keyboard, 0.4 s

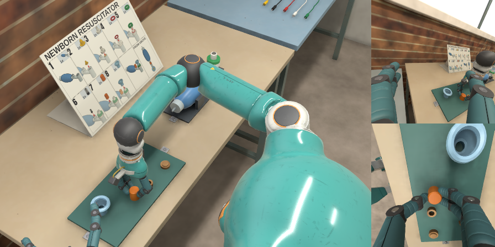R -131 1058 787, 0 100 0, -85 0 53, 18, tips 0 -17 145, 12 18 146, -12 19 147. L -247 846 533, -50 7 86, 85 -15 51, 126, tips 0 75 145, 12 -74 147, -12 -74 147. Base. Camera 1919, 1 71 70, 100 -1 0

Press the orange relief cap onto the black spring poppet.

R> d2 r53 w5 x15
